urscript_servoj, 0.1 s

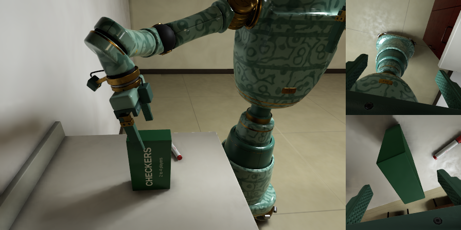R joints 51 65 -25 62 126 -132 -45, 439 -572 208, 3 25 -97, -99 17 2, 105. L joints 128 8 -98 99 154 -100 118, 347 -32 385, 0 0 -100, 0 -100 0, 110. Torso joints 405. Camera 825 -542 500, -83 9 -54, 8 100 3
servoj([0.8845, 1.1374, -0.4353, 1.0789, 2.2007, -2.2981, -0.7840]) # right
rq_move(12) # right
servoj([2.2393, 0.1332, -1.7038, 1.7302, 2.6854, -1.7405, 2.0552]) # left
rq_move(0) # left
set_torso([0.405])

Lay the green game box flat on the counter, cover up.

servoj([0.8710, 1.1000, -0.4278, 1.0574, 2.1723, -2.3105, -0.9011]) # right
rq_move(66) # right
